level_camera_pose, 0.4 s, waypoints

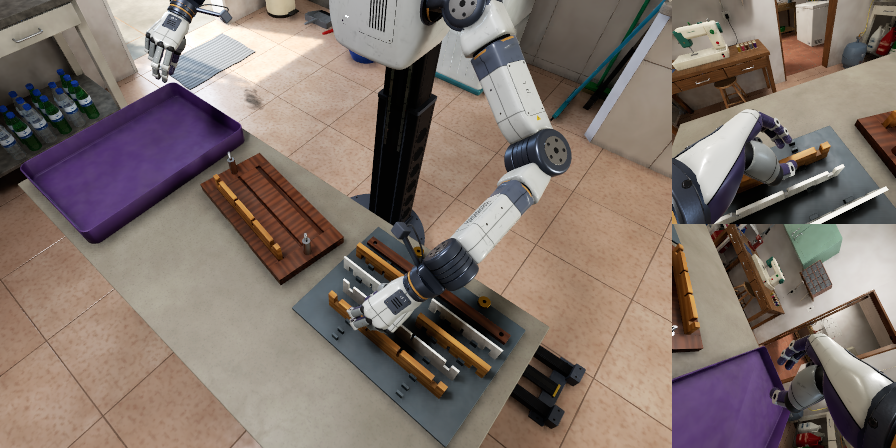R -441 618 944, -41 88 -24, -12 -31 -94, 37, tips 15 21 124, 24 72 125, 6 73 125, -10 40 66, -21 39 60. L 47 791 372, -34 88 33, 70 0 72, 26, tips 15 -27 124, 24 -67 125, 7 -67 126, -10 -40 66, -21 -39 59. Base. Camera 905, -1 80 60, 100 1 0
R390655486459588476488469406037t500500500i500500500m500500500r500500500l500500500 L512698343466588533570500572026t500500500i500500500m500500500r500500500l500500500 B500500500

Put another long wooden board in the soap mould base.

Rm500499500l501500499 L523702332466588532568500573025
